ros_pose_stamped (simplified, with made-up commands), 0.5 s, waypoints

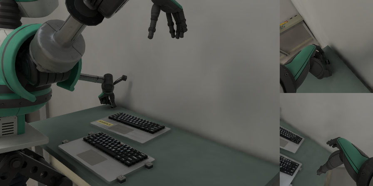R 418 -264 454, 0 0 -100, 100 0 0, 96, tips 15 -12 123, 21 106 124, 4 106 125, -13 107 122, -28 104 102. L 670 327 8, 29 -5 -96, -22 -98 -2, 17, tips 17 -25 106, 17 -70 108, 6 -43 74, -10 -40 66, -22 -39 60. Base. Camera -252 -855 500, 67 69 -26, 72 -69 2
right_pose: {position: {x: 0.4183, y: -0.2645, z: 0.4539}, orientation: {x: -0.706, y: -0.708, z: -0.001, w: 0.002}}
right_gripper: {position: 0.0960}
right_thumb: {thumb_x: 0.0149, thumb_y: -0.0120, thumb_z: 0.1231}
right_index: {index_x: 0.0211, index_y: 0.1056, index_z: 0.1242}
right_middle: {middle_x: 0.0039, middle_y: 0.1063, middle_z: 0.1253}
right_ring: {ring_x: -0.0126, ring_y: 0.1067, ring_z: 0.1216}
right_little: {little_x: -0.0281, little_y: 0.1044, little_z: 0.1022}
left_pose: {position: {x: 0.6702, y: 0.3273, z: 0.0077}, orientation: {x: 0.983, y: -0.110, z: 0.149, w: 0.008}}
left_gripper: {position: 0.0168}
left_thumb: {thumb_x: 0.0168, thumb_y: -0.0246, thumb_z: 0.1062}
left_index: {index_x: 0.0170, index_y: -0.0696, index_z: 0.1077}
left_middle: {middle_x: 0.0063, middle_y: -0.0433, middle_z: 0.0739}
left_ring: {ring_x: -0.0099, ring_y: -0.0403, ring_z: 0.0658}
left_little: {little_x: -0.0217, little_y: -0.0391, little_z: 0.0596}
base: {forward: 0.0000, left: 0.0000, turn_left: 0.000}

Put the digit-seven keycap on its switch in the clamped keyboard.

right_pose: {position: {x: 0.4185, y: -0.2647, z: 0.4537}, orientation: {x: -0.706, y: -0.708, z: -0.001, w: 0.002}}
left_pose: {position: {x: 0.6700, y: 0.3271, z: 0.0024}, orientation: {x: 0.983, y: -0.110, z: 0.148, w: 0.008}}
left_gripper: {position: 0.0093}
left_thumb: {thumb_x: 0.0178, thumb_y: -0.0296, thumb_z: 0.1062}
left_index: {index_x: 0.0180, index_y: -0.0646, index_z: 0.1077}
left_middle: {middle_x: 0.0063, middle_y: -0.0433, middle_z: 0.0740}
left_little: {little_x: -0.0215, little_y: -0.0391, little_z: 0.0597}
